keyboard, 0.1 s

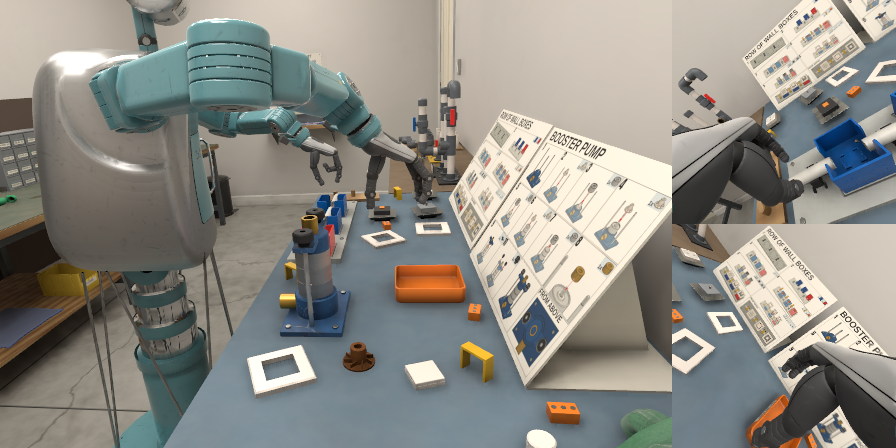R 100 228 816, 0 100 0, 98 0 22, 85, tips 15 -3 124, 21 97 125, 4 96 125. L -40 287 1294, 11 99 -5, -99 10 -9, 18, tips 15 -24 124, 15 -70 125, 6 -44 74. Base. Camera 382, -2 31 95, 100 7 0

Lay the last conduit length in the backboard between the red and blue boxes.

L> d6 f2 w16 k4 q1 l1
